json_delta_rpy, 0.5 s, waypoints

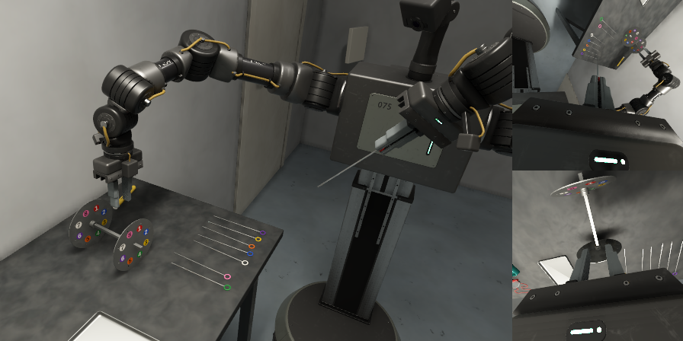R 566 -591 1033, 8 1 -100, -100 5 -8, 29. L 468 -33 1299, -10 -60 -79, 38 -76 53, 3. Camera 1127 -26 1576, -81 -31 -50, -41 91 9

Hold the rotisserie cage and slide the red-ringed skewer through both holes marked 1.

{"right": {"position": {"x": 12.5, "y": -26.7, "z": -65.1}, "rotation": {"roll": -0.7, "pitch": -1.0, "yaw": -0.2}}, "left": {"position": {"x": 0.2, "y": 0.3, "z": 0.0}, "grip": 0.00}}
